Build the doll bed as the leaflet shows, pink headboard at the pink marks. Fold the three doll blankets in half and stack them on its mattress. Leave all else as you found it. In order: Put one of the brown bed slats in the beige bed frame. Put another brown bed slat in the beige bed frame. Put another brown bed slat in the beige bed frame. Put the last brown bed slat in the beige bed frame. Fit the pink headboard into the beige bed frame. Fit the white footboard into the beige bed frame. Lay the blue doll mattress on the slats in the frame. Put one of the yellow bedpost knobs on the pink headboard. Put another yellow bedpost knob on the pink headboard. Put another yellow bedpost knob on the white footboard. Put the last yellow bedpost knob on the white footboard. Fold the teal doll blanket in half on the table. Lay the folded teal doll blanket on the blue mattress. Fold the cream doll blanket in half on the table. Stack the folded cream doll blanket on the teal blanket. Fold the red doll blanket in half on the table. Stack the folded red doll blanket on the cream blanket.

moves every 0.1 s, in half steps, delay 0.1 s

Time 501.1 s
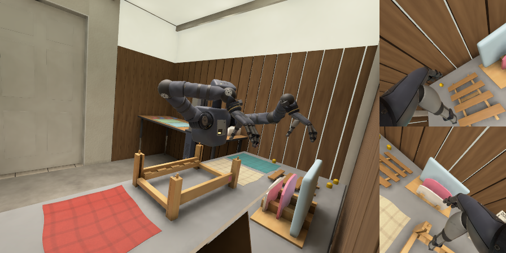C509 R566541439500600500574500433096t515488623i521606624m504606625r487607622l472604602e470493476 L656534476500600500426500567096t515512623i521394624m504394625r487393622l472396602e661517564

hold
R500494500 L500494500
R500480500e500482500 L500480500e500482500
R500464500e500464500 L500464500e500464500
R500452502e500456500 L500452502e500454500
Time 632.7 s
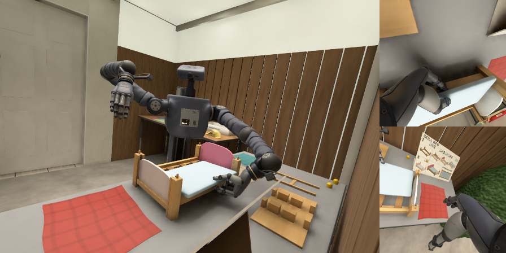C509 R436526429500600500522500403096t515488623i521606624m504606625r487607622l472604602e378479514 L535580404402507519494400507012t515476624i522449626m505449625r490457556l478458551e586541477

hold
L500502500
hold
Lt502482495i499511495m501507496
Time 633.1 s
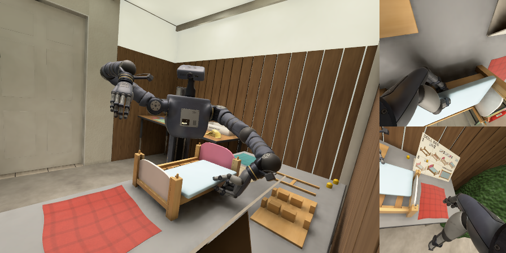C509 R436526429500600500522500403096t515488623i521606624m504606625r487607622l472604602e378479514 L535580404402507519494400507012t515476624i522449626m505449625r490457556l478458551e586541477

Lt500494499i500504499m500502499
L500500500t500501500i499499500m499499500
Lt500502500i499498500m499498500
Lt500502500i500496500m499497500
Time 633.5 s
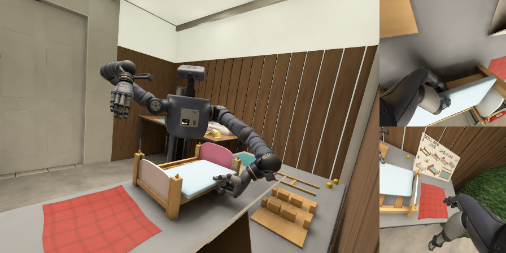C509 R436526429500600500522500403096t515488623i521606624m504606625r487607622l472604602e378479514 L535580404402508519494400506016t515479624i522449626m505448626r490457556l478458551e586541477

Lt500501499i500492501m500495500
Lt500506500i500481499m500482500r500502503l501502502
Lt501515500i500468498m501476500l500502505
Li501477498m501480500r500502507l500501504
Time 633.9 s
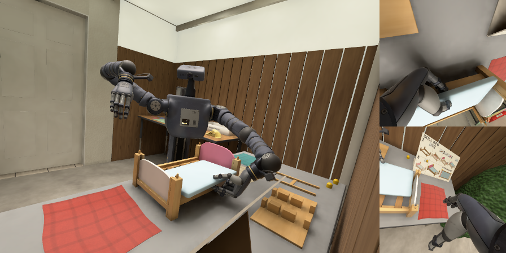C509 R436526429500600500522500403096t515488623i521606624m504606625r487607622l472604602e378479514 L535580404402508519493400506033t515485624i521438627m505436625r490458558l479459552e586541477

Lt500505500i502487499m501489500r500500504l500501503
Lt500496500i502498500r500500503l500500502
Lt500492500i501500500m501499500r500500502
Lt500493500l500500502
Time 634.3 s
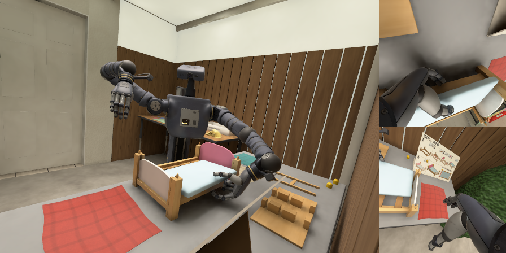C509 R436526429500600500522500403096t515488623i521606624m504606625r487607622l472604602e378479514 L535580404402508519493400506057t515492624i523420625m506420626r490459563l478460556e586541477

L500498500r500500502
Lr500500502l501500502
L500496500
L500496500r500501501
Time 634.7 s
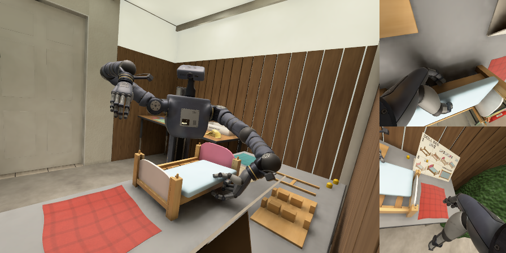C509 R436526429500600500522500403096t515488623i521606624m504606625r487607622l472604602e378479514 L535580404402508519493400506052t515486624i523420625m506420626r490459565l479461559e586541477

L500496500
L500496500l500501501
L500494500
hold
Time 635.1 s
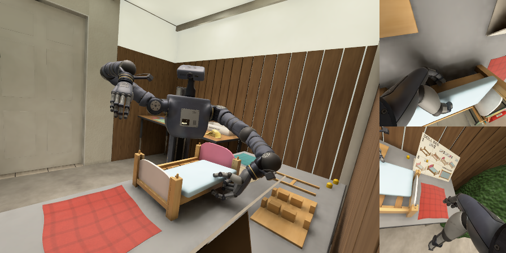C509 R436526429500600500522500403096t515488623i521606624m504606625r487607622l472604602e378479514 L535579404402508519493400506052t515486624i523420625m506420626r490460566l479461560e586541477

L500496500
L500496500
hold
L500498502
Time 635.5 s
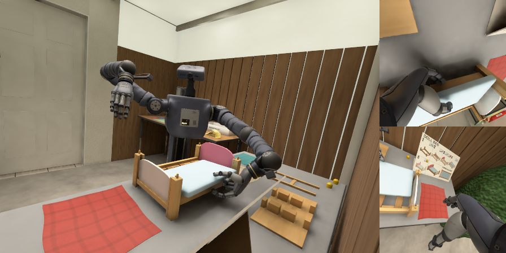C509 R436526429500600500522500403096t515488623i521606624m504606625r487607622l472604602e378479514 L535578404402508519493400506052t515486624i523420625m506420626r490460566l479461560e586540477

hold
L500498500
hold
hold
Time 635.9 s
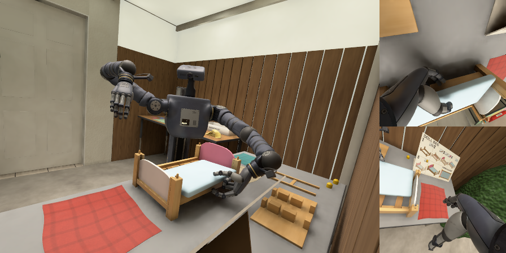C509 R436526429500600500522500403096t515488623i521606624m504606625r487607622l472604602e378479514 L535578404402508519493400506052t515486624i523420625m506420626r490460566l479461560e587540477

hold
L506500499
L512500499
L516498498
L520498496
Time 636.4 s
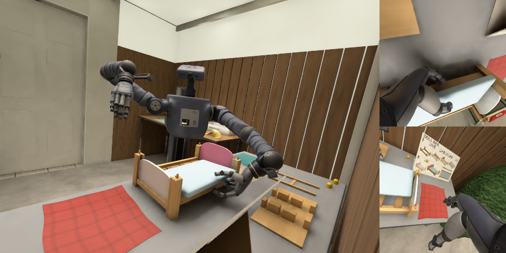C509 R436526429500600500522500403096t515488623i521606624m504606625r487607622l472604602e378479514 L537578404402508519494400507052t515486624i523420625m506420626r490460566l479461560e587540477

L528498495
L530498495
L527494493496500496500
L521492494491500493500
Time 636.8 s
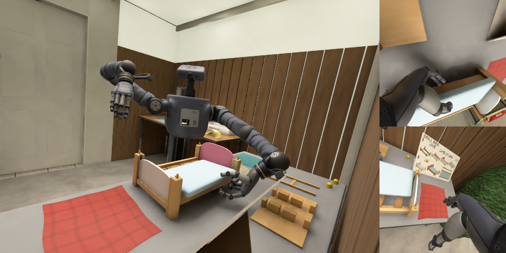C509 R436526429500600500522500403096t515488623i521606624m504606625r487607622l472604602e378479514 L543577403402509519493401508052t515486624i523420625m506420626r490460566l479461560e585538476

L509490495486500487500
L494488497484500484500e544484517
L486488498482500482500
L484488500480500482500
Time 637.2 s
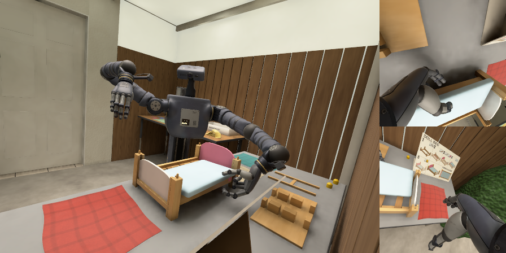C509 R436526429500600500522500403096t515488623i521606624m504606625r487607622l472604602e378479514 L542575402404522517482404519052t515486624i523420625m506420626r490460566l479461560e593535479

L484488500480500482500
L484486500482500484500
L484486498482500484500
L484488498480498482500
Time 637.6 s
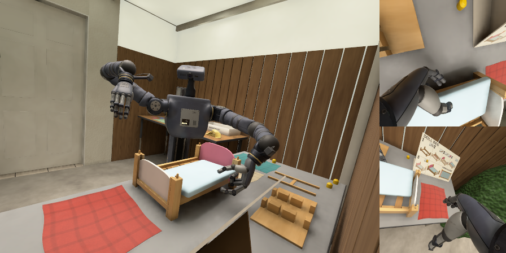C509 R436526429500600500522500403096t515488623i521606624m504606625r487607622l472604602e378479514 L539573401408536513470411533052t515486624i523420625m506420626r490460566l479461560e599532481

L484488500480498482500
L484486500482500482500
L482488500482500482500
L482488500482500484500
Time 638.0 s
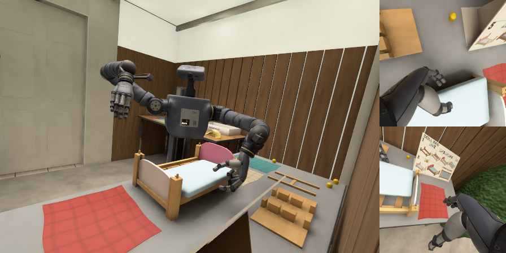C509 R436526429500600500522500403096t515488623i521606624m504606625r487607622l472604602e378479514 L535571401414550506458421545052t515486624i523420625m506420626r490460566l479461560e601528483

L481492506484500486500
L479494512489500489500
L478498517e507488505
L478500521e507490505
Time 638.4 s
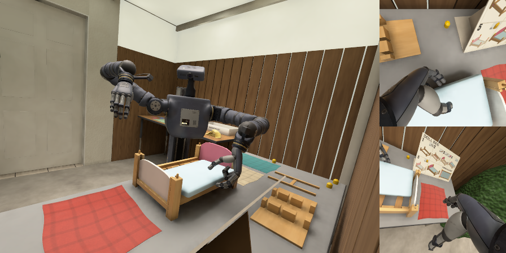C509 R436526429500600500522500403096t515488623i521606624m504606625r487607622l472604602e378479514 L531570403418557502452429551052t515486624i523420625m506420626r490460566l479461560e603525483

L478502523500500500500
L478502523
L478504523
L478502523
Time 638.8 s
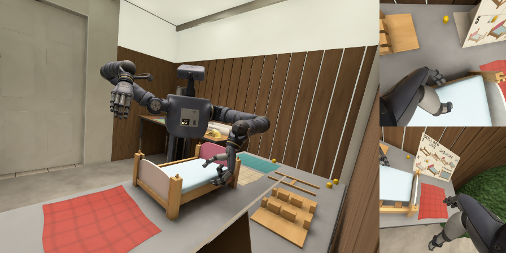C509 R436526429500600500522500403096t515488623i521606624m504606625r487607622l472604602e378479514 L526570408418557501452429551052t515486624i523420625m506420626r490460566l479461560e604524484

L480502520
L484500516
L489500511
L493500507
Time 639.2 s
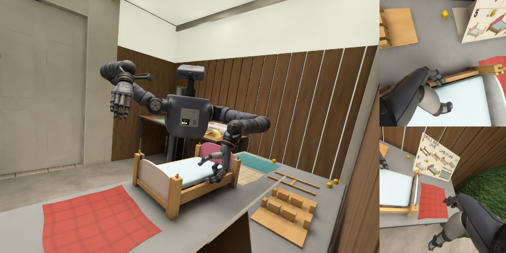C509 R436526429500600500522500403096t515488623i521606624m504606625r487607622l472604602e378479514 L523571411418557501452429552052t515486624i523420625m507420626r490460566l479461560e604524484

hold
hold
hold
L498490500500500496500t500497500i500501500m499502499
L500476500499502492500t500492499i500504500m499504499r500499499l500499498
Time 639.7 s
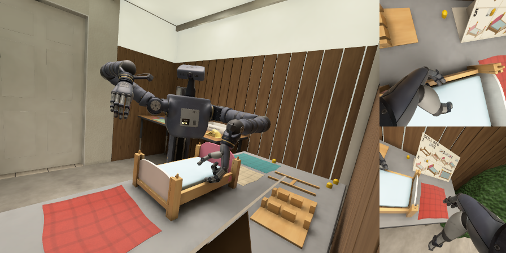C509 R436526429500600500522500403096t515488623i521606624m504606625r487607622l472604602e378479514 L523571412418558501451430552052t515486624i523420625m507420626r490460566l479461560e604523484

L502458498496502486500m500504499r500499498
L504446496496502482500t500492500i500505500m500505500r500500497l500500498e485452492
L506434495494504479500t500493500i500505500m500505500r500500497l500500498e481440492
L512428499493504475500t499504501i500499500m500500501r500500502l500500501
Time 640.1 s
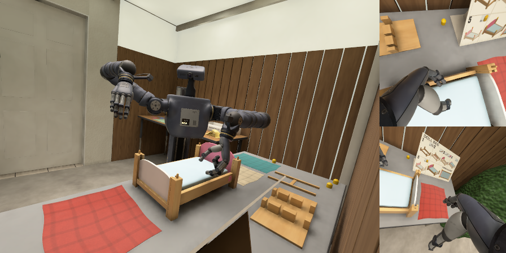C509 R436526429500600500522500403096t515488623i521606624m504606625r487607622l472604602e378479514 L523561411425566501445437554038t516477624i523425625m506425625r490460564l478461558e601513483

L533430506495504470500i500498500r500500502
L556438512494506468500
L574456518497506472500t500503500r500500501
L585472522497504476500m500499500l501500501e536470534
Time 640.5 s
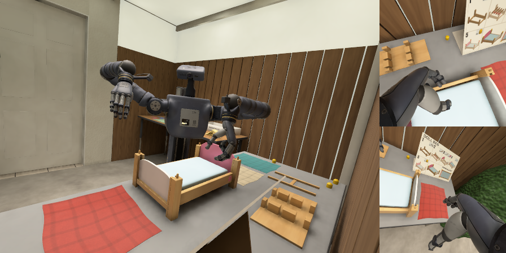C509 R435526429500600500522500403096t515488623i521606624m504606625r487607622l472604602e378479514 L533547413442581500435453559043t515482625i523424625m506424625r490460565l478461559e603503486

L587484524497504478500e543478539
L588490526500504480500e543486539
L590492526500502482500e541486542
L590490526500502480500e541490544
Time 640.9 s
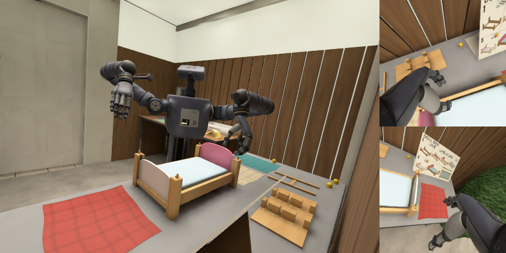C509 R436526429500600500522500403096t515488623i521606624m504606625r487607622l472604602e378479514 L553544418455589500430464561044t515483624i523424625m506424625r490460566l479461560e612498495

L590490526500504480500e539494544
L587490524500504482500
L588492526500504480500
L588492526500504480500
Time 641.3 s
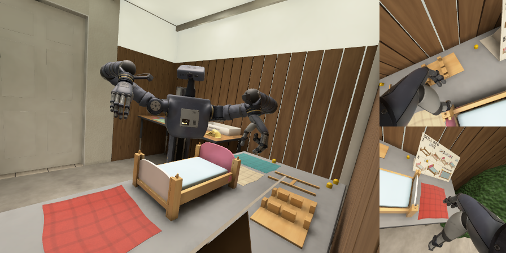C509 R436526429500600500522500403096t515488623i521606624m504606625r487607622l472604602e378479514 L573542424468595501427475563044t515483624i523424625m506424625r490460566l479461560e620498505

L590494526500502482500
L590494526500502482500e532500551
L590496528500502482500e530502551
L588500528498502484500e528508549
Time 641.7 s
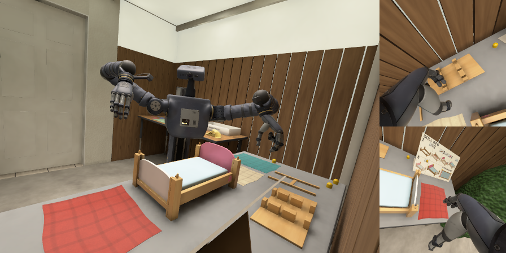C509 R436526429500600500522500403096t515488623i521606624m504606625r487607622l472604602e378479514 L593541430482598501425486565044t515483624i523424625m506424625r490460566l479461560e627499515

L588504528498500486500e528512551
L590504528501500488500
L590508528501500490500
L588512528499500490500
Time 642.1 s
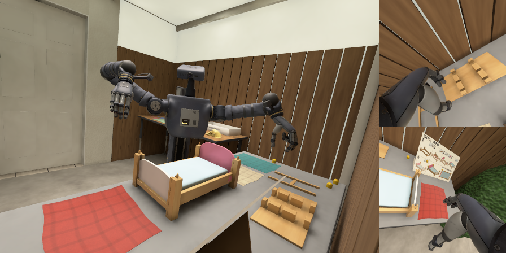C509 R436526429500600500522500403096t515488623i521606624m504606625r487607622l472604602e378479514 L613542436492600501425493566044t515483624i523424625m506424625r490460566l479461560e633502527

L588514528499498490500
L588516530501498492500
L588518530499498494500e514518549
L588520530500496496500e511518547
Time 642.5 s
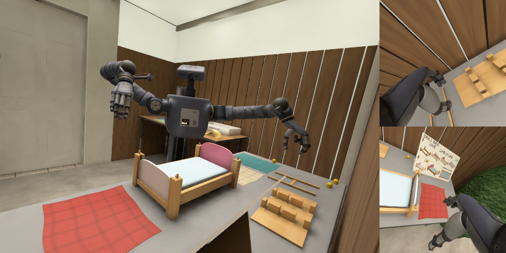C509 R436526429500600500522500403096t515488623i521606624m504606625r487607622l472604602e378479514 L632545442498600500424498565044t515483624i523424625m506424625r490460566l479461560e637507538

L588522530500496498500e509518543
L586526530500496498500
L586526530500494498500
L586528530
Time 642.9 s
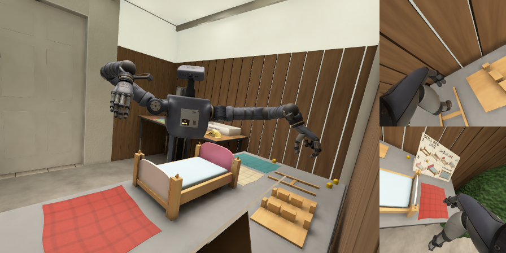C509 R436526429500600500522500403096t515488623i521606624m504606625r487607622l472604602e378479514 L652550449500600500422500563044t515483624i523424625m506424625r490460566l479461560e639512546

L586528532500496500500
L586526532500494500500
L584528531500494498500
L584528529498496498500
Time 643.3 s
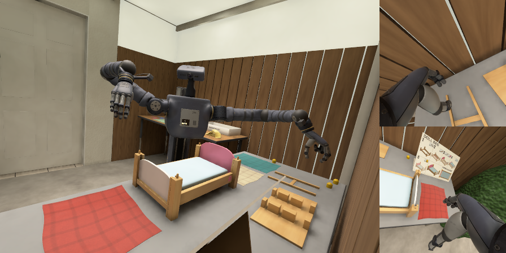C509 R436526429500600500522500403096t515488623i521606624m504606625r487607622l472604602e378479514 L671556456499600501420499560044t515483624i523424625m506424625r490460566l479461560e639515551

L586528530498496500500
L586528532500494500500
L586528532500494498500e500498496
L584530529500496498500
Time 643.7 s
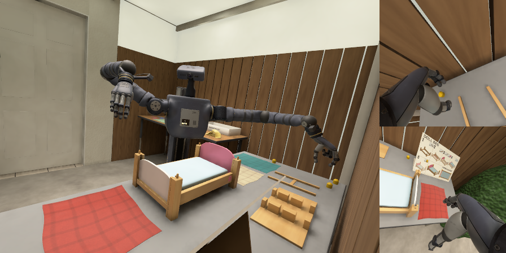C509 R436526429500600500522500403096t515488623i521606624m504606625r487607622l472604602e378479514 L689563463499600500418499557044t515483624i523424625m506424625r490460566l479461560e640517552

L580536527500496498500
L573548526500496500500
L554558518500496500500
L533564508
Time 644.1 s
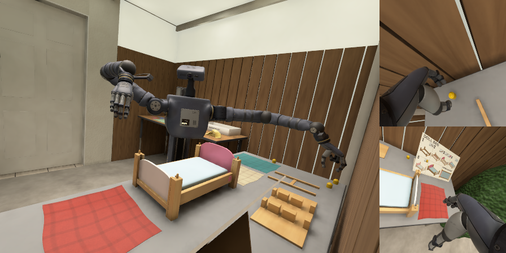C509 R436526429500600500522500403096t515488623i521606624m504606625r487607622l472604602e378479514 L706572469499600500416499554044t515483624i523424625m506424625r490460566l479461560e639518547

L517558504
L506546501
L504532502
L502522502
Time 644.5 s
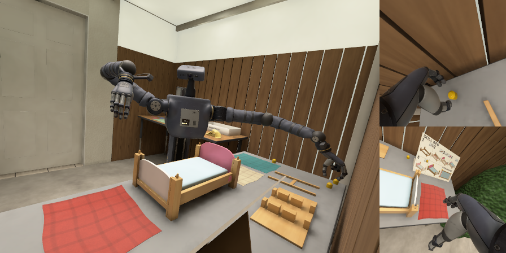C509 R436526429500600500522500403096t515488623i521606624m504606625r487607622l472604602e378479514 L710584470499600500416499554044t515483624i523424625m506424625r490460566l479461560e639521544

L500512500
hold
hold
hold
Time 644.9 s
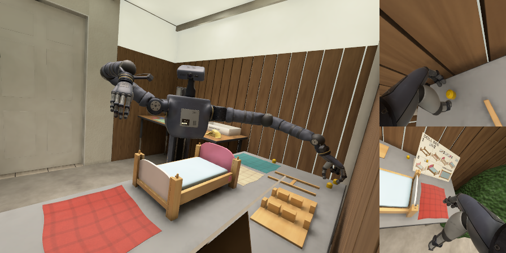C509 R436526429500600500522500403096t515488623i521606624m504606625r487607622l472604602e378479514 L710586470500600500416500554044t515483624i523424625m506424625r490460566l479461560e639521543

L500504500
L500512500
L500522500
L500526500
L498528500
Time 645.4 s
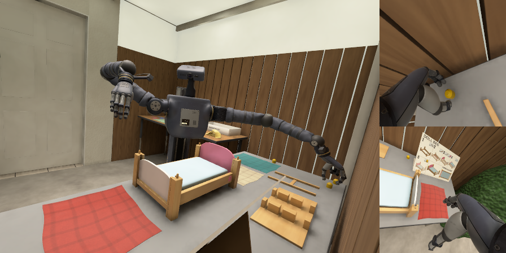C509 R436526429500600500522500403096t515488623i521606624m504606625r487607622l472604602e378479514 L710589470500600500416499554044t515483624i523424625m506424625r490460566l479461560e639523543

L498526500
L500520500
L500510500
L500504500
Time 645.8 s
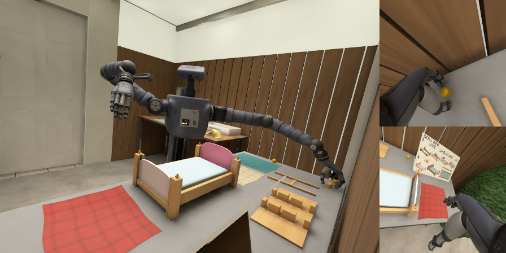C509 R436526429500600500522500403096t515488623i521606624m504606625r487607622l472604602e378479514 L710594470499600500416499554044t515483624i523424625m506424625r490460566l479461560e639524541

L500502502
hold
hold
Lt500495500i500505500m500505500
hold
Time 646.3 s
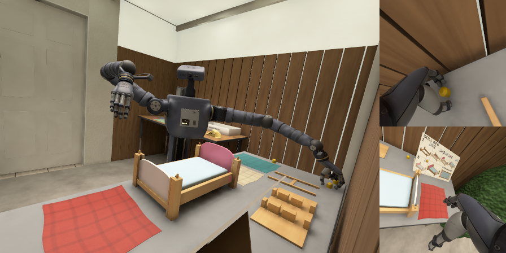C509 R436526429500600500522500403096t515488623i521606624m504606625r487607622l472604602e378479514 L710595470500600500416499554042t515482624i523425625m506425626r490460566l479461560e639524541

Lt500495500m500505500
Lt500495500i500504500m500505500
Lt500496500i500504500m500505500
Lt500496500i500504500m500505500
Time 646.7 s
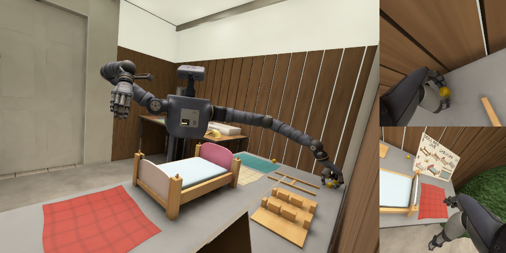C509 R436526429500600500522500403096t515488623i521606624m504606625r487607622l472604602e378479514 L710595470500600500416499554029t515475625i523431625m506432626r490460566l479461560e639524542

Lt500495500i500504500m500506500
Li500504500m500505500
Lt500495500i500504500m500506500
Lt500500499i500505500m500501500
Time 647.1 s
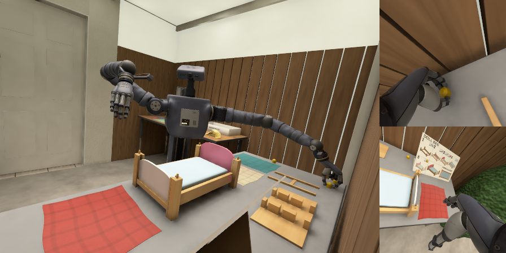C509 R436526429500600500522500403096t515488623i521606624m504606625r487607622l472604602e378479514 L710594470500600500416500554021t515472625i523436625m506437626r490460566l479461560e639524542

Li500505500m500500499
Lt501490498i500503499m500506498
Lt503474492i499509497m499513495r500500498l500500498
Lt503471490i498510496m499514494r500500497
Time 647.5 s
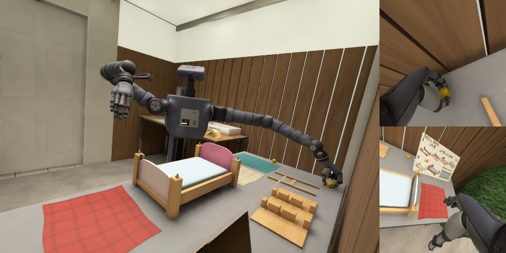C509 R436526429500600500522500403096t515488623i521606624m504606625r487607622l472604602e378479514 L710594470500600500416500554018t515470624i524438625m506438626r490460565l479461559e639524542

Lt503471489i498513495m499514493l500500497
Lt503471488i497514494m500515492r500500497
Lr500500497l501500498
Lm500514493l501499498
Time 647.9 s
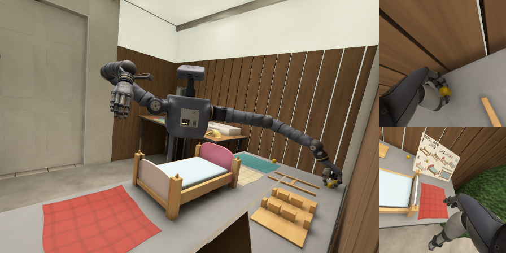C509 R436526429500600500522500403096t515488623i521606624m504606625r487607622l472604602e378479514 L710594470500600500416499554016t516468624i524437625m505439625r491460562l479461556e639524542

Lt502472488r500500497l500499498
L500492500
L498478500t501472489i497516495r499500497l500500498
L496458500
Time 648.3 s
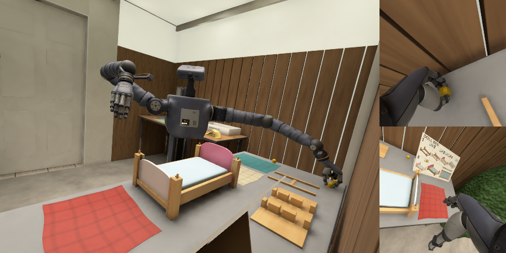C509 R436526429500600500522500403096t515488623i521606624m504606625r487607622l472604602e378479514 L710592470500600500416499554015t516468624i524437625m504439625r490460559l479460554e639524542

Re500500500 L494440501i497516494r500499498l500499498e502476520
L481430496500504500500
L461426490500512500500
L438434483500518500500t502470487i498517494m501515493r499499499l500499499
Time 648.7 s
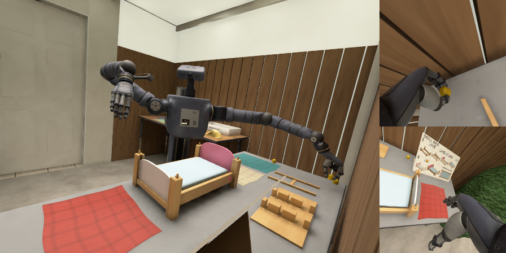C509 R436526429500600500522500403096t515488623i521606624m504606625r487607622l472604602e378479514 L705578469500600500418500557015t516468624i523437625m504439625r490459557l478459552e640519549

L423446479500520500500t502466485i497519493m501517492
L417456475500524500500t503463481i497520491m500519490r499498499
L414460474500526502500t504461480i496521491m500521489
L414462474500526502500
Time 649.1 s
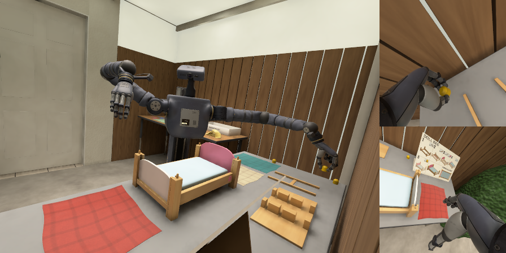C509 R436526429500600500522500403096t515488623i521606624m504606625r487607622l472604602e378479514 L687567464500600500429500570011t514465623i525438625m499441624r490457556l478458551e640519556

L412462474500524502500t505465482i495521491m506520489
L412464474500524502500
L412462474500526502500
L414462474500526500500t503467484m504519490
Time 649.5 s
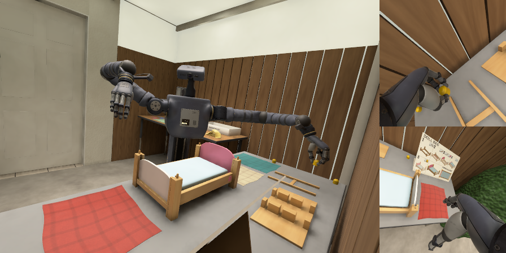C509 R436526429500600500522500403096t515488623i521606624m504606625r487607622l472604602e378479514 L668559458500600500443500582012t515466623i526438625m501441625r489457556l478458551e640518557

L414464474500526500500t501474489i495517493m504516492l500500499e499488488
L413464476500526502500t500474489m502516491e500486484
L411464476500526502500t501471488m499516492e500486482
L409470476500526500500t503469486i496519493m500517491e500486480
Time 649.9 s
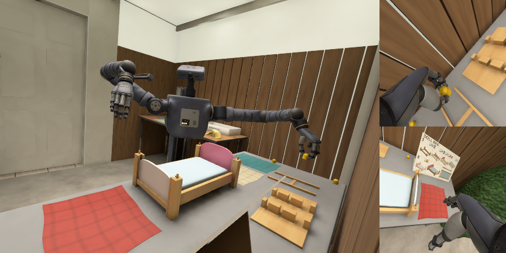C509 R436526429500600500522500403096t515488623i521606624m504606625r487607622l472604602e378479514 L649551453500600500460500592015t514468624i524438625m506439626r489457556l478458550e640516555

L409472478500526500500t502472489i497516494m500515493e499486478
L409474480500528502500m499515492e497482478
L407478482500530502500t503473489e497482474
L405480483500530500500t504471487i496517493m499517491
